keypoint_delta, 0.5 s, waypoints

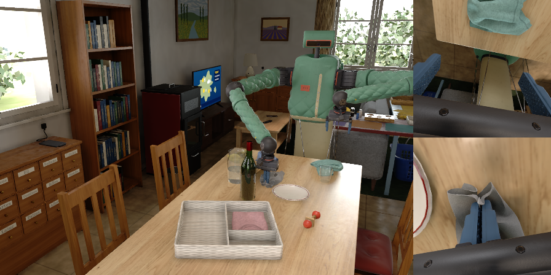R 327 787 1727, 0 100 0, -90 0 43, 3. L 770 559 1942, 13 95 28, -90 0 43, 110. Base. Camera 811, 0 30 95, 100 0 0

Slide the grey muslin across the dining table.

R504451504535499481463499516 L500500500 B500500500
